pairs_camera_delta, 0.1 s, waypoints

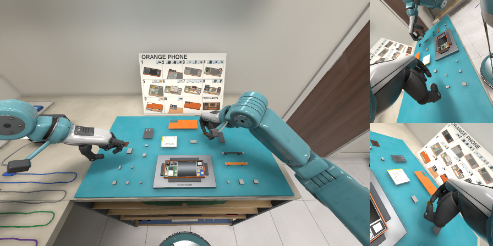R 82 44 500, -8 72 69, -38 -66 64, 2, tips 18 34 106, 18 57 107, 7 44 67. L -246 105 416, 0 70 72, -90 31 -30, 13, tips 18 -27 106, 17 -67 108, 7 -43 74. Base. Head 0 46. Camera 467, 0 -70 -72

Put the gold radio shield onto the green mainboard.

R: position x=-23 y=+15 z=-14 rotation rx=-0.3 ry=+2.4 rz=+2.2 grip=-1 thumb thumb_x=+0 thumb_y=+2 thumb_z=-1 index index_x=+0 index_y=-3 index_z=-1 middle middle_x=+0 middle_y=+0 middle_z=+0 | L: position x=+1 y=+0 z=+0 rotation rx=-0.2 ry=+0.5 rz=+0.4 thumb thumb_x=+0 thumb_y=+0 thumb_z=+0 index index_x=+0 index_y=-1 index_z=-1 middle middle_x=+0 middle_y=+0 middle_z=+0 | base forward=+0 left=+0 turn_left=+0.0
